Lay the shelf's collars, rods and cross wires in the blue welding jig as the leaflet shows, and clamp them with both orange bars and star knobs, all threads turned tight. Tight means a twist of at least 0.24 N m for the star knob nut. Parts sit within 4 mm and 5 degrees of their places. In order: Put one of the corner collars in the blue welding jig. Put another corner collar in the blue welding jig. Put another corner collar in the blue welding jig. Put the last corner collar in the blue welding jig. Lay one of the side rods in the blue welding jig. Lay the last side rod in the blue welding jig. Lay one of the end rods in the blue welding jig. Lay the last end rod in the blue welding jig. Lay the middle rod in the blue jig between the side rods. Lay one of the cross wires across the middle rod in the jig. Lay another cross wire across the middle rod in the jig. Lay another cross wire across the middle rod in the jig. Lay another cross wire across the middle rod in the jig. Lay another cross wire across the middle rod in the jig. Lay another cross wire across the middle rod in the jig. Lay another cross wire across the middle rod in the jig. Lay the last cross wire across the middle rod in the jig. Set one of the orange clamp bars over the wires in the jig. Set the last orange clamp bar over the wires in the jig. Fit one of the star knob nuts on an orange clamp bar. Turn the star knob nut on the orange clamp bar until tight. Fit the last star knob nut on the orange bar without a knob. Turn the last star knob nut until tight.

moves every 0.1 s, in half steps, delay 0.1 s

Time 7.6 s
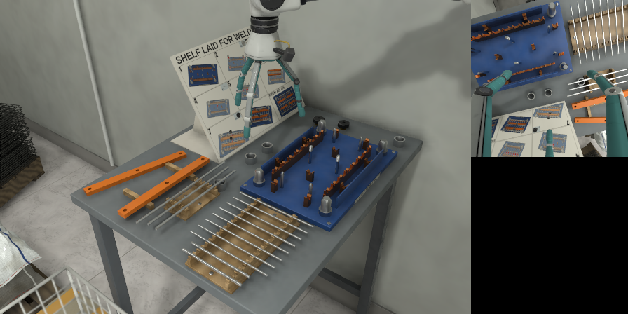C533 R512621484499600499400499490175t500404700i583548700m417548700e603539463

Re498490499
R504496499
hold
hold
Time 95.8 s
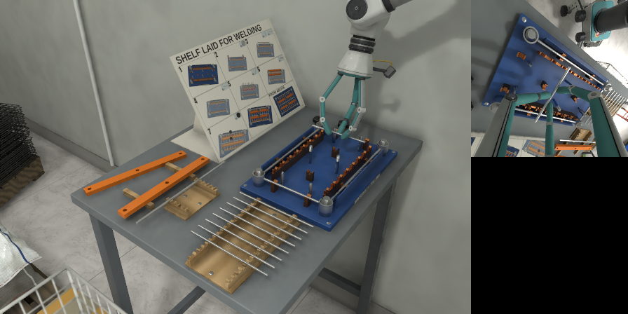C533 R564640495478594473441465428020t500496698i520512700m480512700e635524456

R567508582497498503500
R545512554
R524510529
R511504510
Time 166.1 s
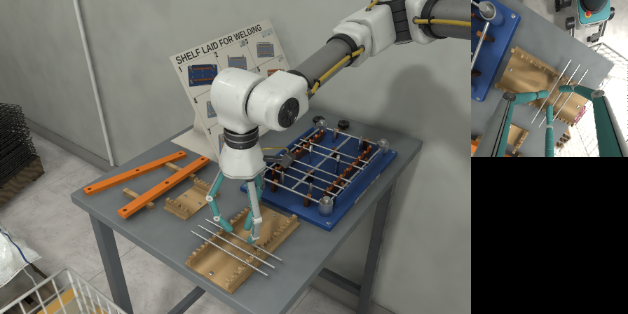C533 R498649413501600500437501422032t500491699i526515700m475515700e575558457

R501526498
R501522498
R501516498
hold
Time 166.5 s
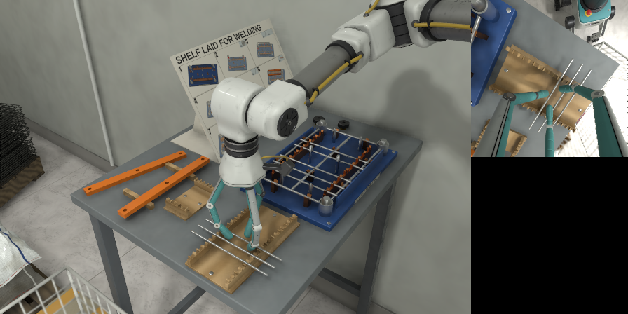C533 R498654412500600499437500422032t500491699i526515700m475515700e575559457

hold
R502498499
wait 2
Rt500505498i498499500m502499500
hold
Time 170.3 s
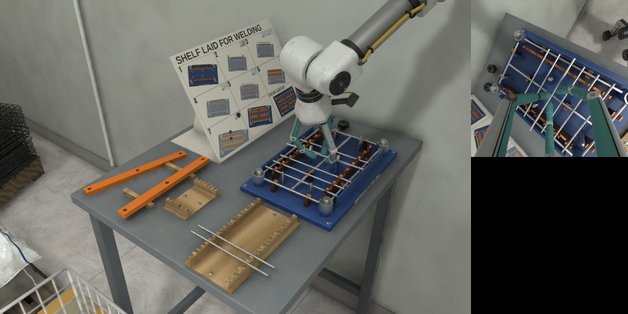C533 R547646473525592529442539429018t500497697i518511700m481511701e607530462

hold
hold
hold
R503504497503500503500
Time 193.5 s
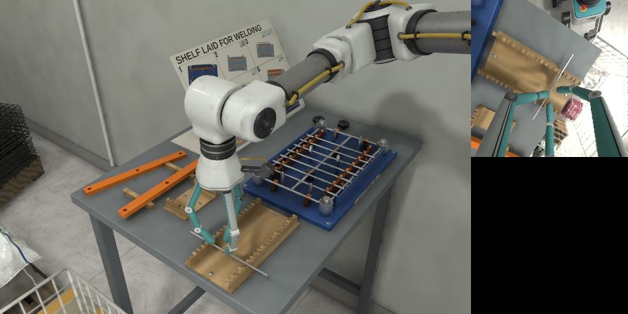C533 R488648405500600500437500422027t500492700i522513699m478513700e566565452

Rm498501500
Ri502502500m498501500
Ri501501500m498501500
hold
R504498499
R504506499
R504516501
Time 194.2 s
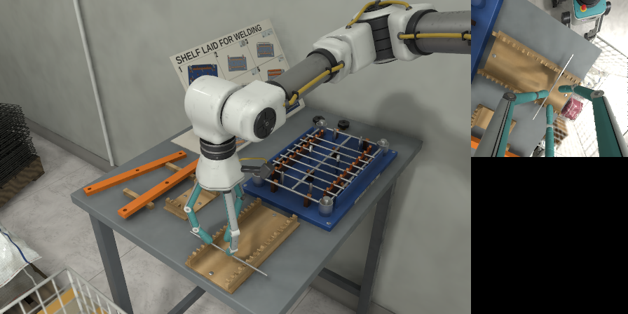C533 R488649405500600500437500422031t500491699i525514700m475514700e566565452

R504526499
R504528499
R502522499
R501516498
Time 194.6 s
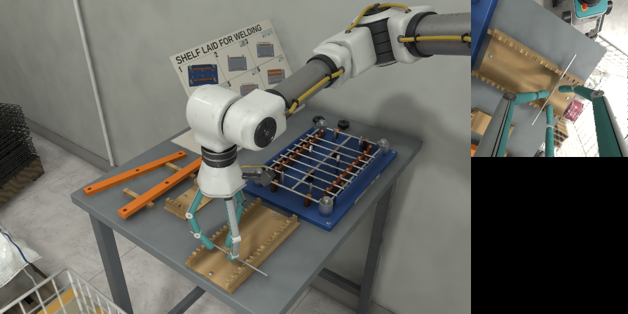C533 R488654405500600500437500422031t500491699i525514700m475514700e566566452

hold
hold
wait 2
Rt500505498i498499500m503498500
hold
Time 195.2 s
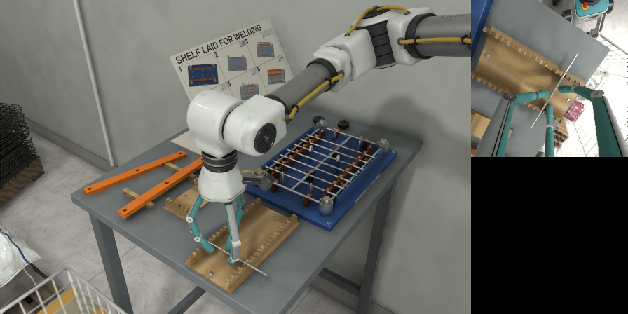C533 R488655405500600500437500422031t500491699i525514700m475514700e566567452

Rt500505498
Rt500504499i498499501m503498500
Rt500505498i498499500
Rt500505498i497498500m503498500
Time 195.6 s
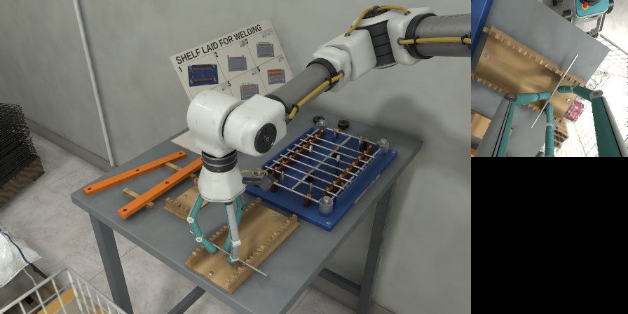C533 R488655405500600500437500422023t500497697i522513700m479512700e566567452

Ri497498499m503498499
Ri497498500
Rm504497499
Ri498498500m503497499
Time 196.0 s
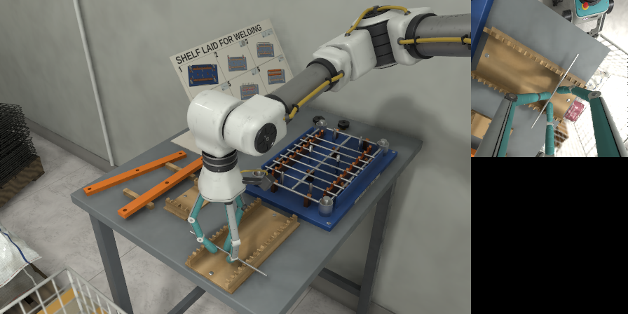C533 R488655405500600500437500422019t500497697i519512700m481511700e566567452

Ri497497500
Ri497496499m502496499
Ri497496499m501496500
R501494498
R502482499
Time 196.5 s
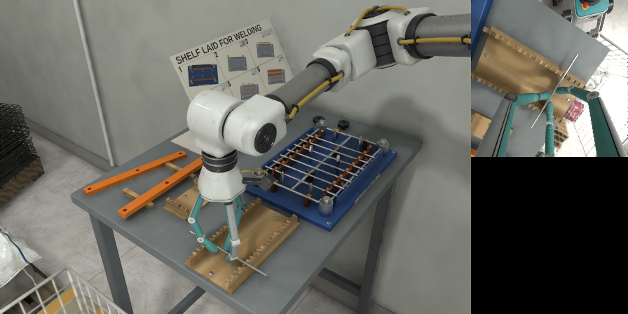C533 R488655405500600500437500422017t500497697i518511700m482511700e566567452

R502464499
R507444504
R516432512501500498500
R533434539
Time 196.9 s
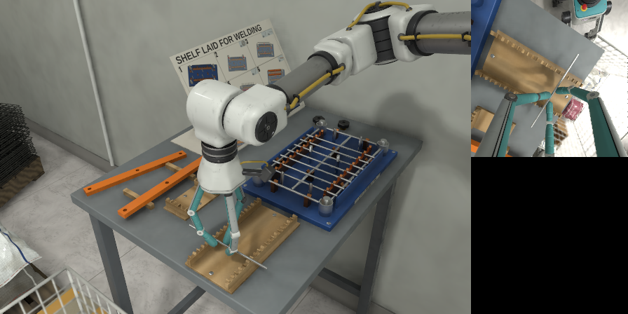C533 R489647406500600501437500422017t500497697i518511700m482511700e567564453

R553446561503500495500
R576464592507500494500
R590478609510500491500
R599488619512500491500
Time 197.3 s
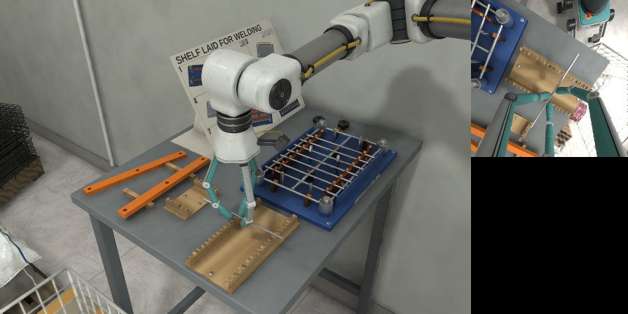C533 R500640420503600504437505422017t500497697i518511700m482511700e579554459

R600494621512500491500
R602498620512500489500
R602498620513500488500
R602498620515500488500
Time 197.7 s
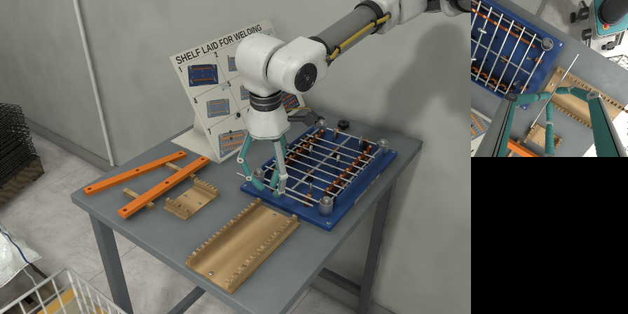C533 R518640441509599511438514423017t500497697i518511700m482511700e594541462

R600498621515500488500e573434502
R600498623515500488500e570440498
R600498623513502488500
R602498620514502490500
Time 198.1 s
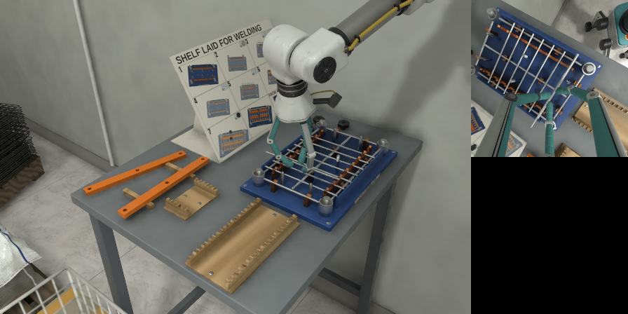C533 R535640463516597519439525425017t500497697i518511700m482511700e606530462

R602498620514500490500
R602498620514500490500
R600500621512500491500
R594506614511500493500
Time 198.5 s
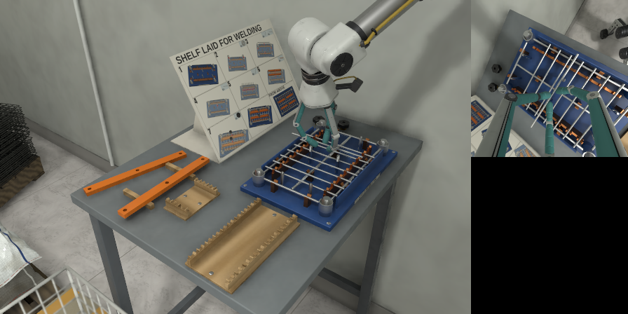C533 R553640484522594526440534427017t500497697i518511700m482511700e614520460

R585516602509500494500
R562528573507500496500
R538536544505500497500
R517528518
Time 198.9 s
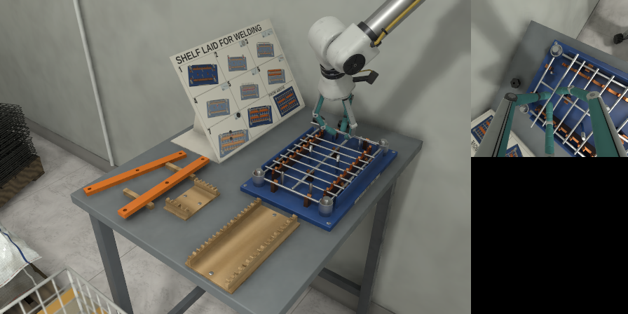C533 R565645499524592529441538429017t500497697i518511700m482511700e616517459

hold
hold
hold
R501498496
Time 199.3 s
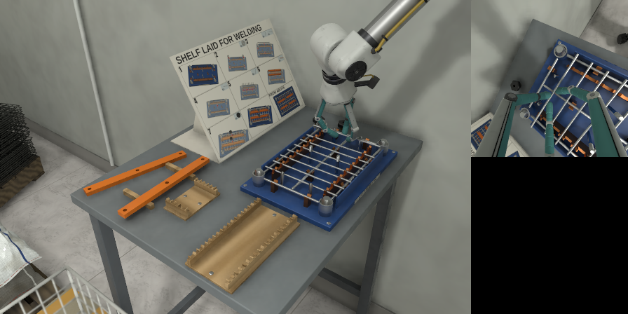C533 R566647500525592530442539429017t500497697i518511700m482511700e615518459

hold
hold
R499498496
hold
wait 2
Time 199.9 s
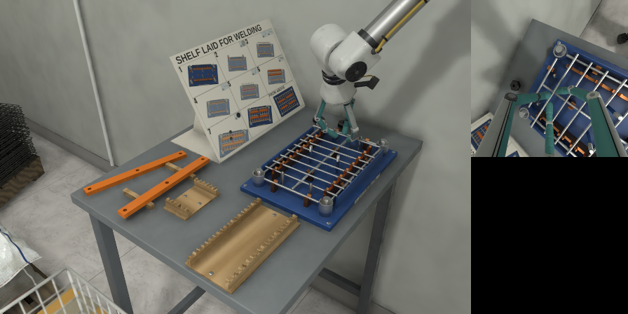C533 R566647500525592530442539429017t500497697i518511700m482511700e615518459

R501502498501498502500
R503506497501496502500e499510502
R503510497e497512503
R501510498e495514503
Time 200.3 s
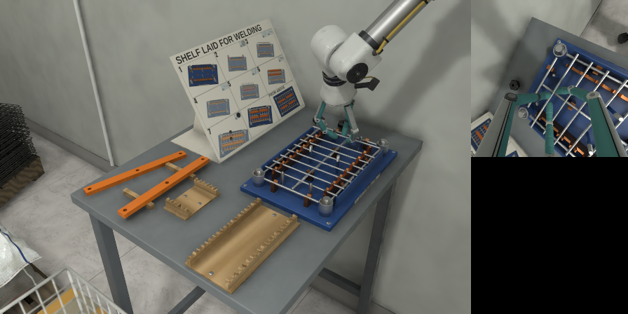C533 R566648500524592530442539428017t500497697i518511700m482511700e615519459

R501508498e493514504
R501506498
hold
hold
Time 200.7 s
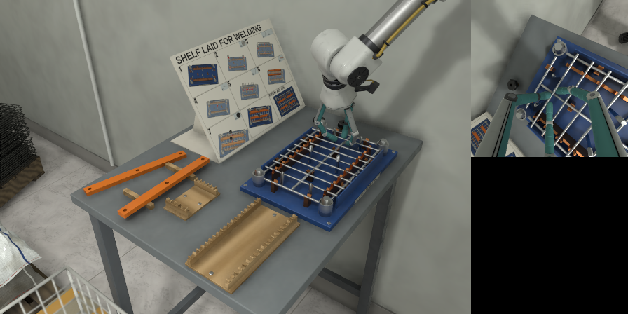C533 R566650500524592530443539428017t500497697i518511700m482511700e615520460

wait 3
R501496498
hold
hold
Rt500495502i502501500m498501500
Ri502501499m498501499
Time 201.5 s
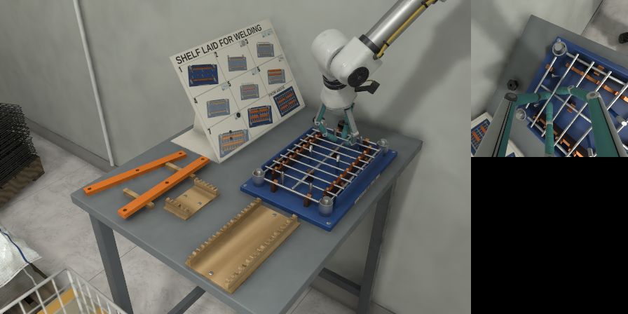C533 R566650500524592530443539428018t500497697i518511700m482511700e615520460

hold
Rt500495502i503501500m497502500
Rt500497501i504502501m496502501
Ri504502501m496502501
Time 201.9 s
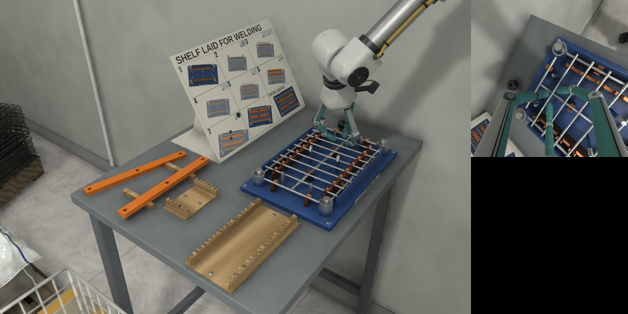C533 R566650500524592530443539428026t500490700i521512699m479512700e615520460

Rt500501499i503502500m497502500
Rt500503500i502501500
Ri502501500m498501500
Rt500502500i502501500m498501500
Rt500501500
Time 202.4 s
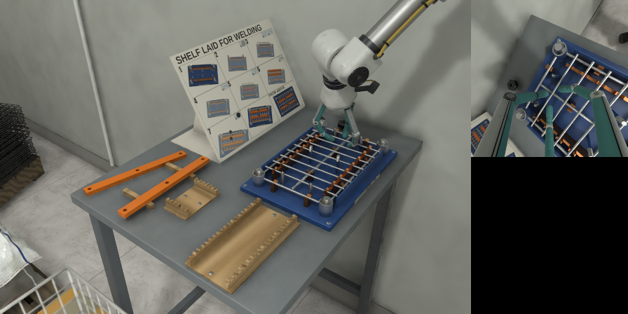C533 R566650500524592530443539428033t500493700i526515700m473515700e615520460

Rt500501500
Rt500501500
R499494498t500486500i492495500m509495500
R494482491500502500500t500480500i497498500m504498500
R485466481500506500500t500480500i501501500m499501500
R463452468499512502500
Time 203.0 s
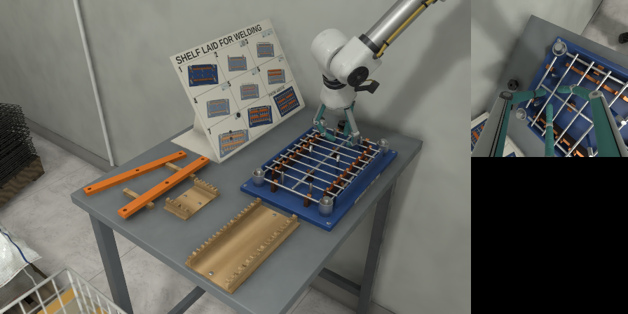C533 R565648500524592530442539428036t500477700i522512700m479512700e615519460

R438446460497520503500
R410452455495528505500
R387464455493538506500
R370476455492546508500
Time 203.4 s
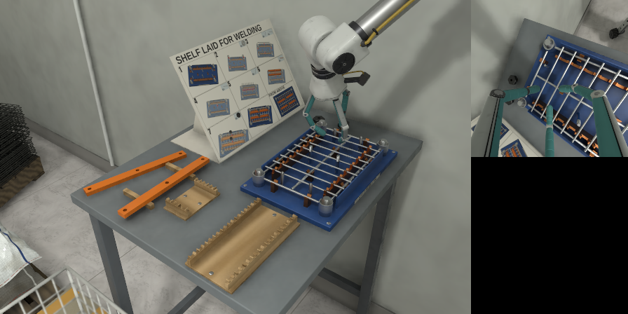C533 R554640493525593526433536435047t500470700i526515700m474515700e611523461

R358486456492552510500
R354494457493558512500
R355496459493562514500
R357496459494564516500
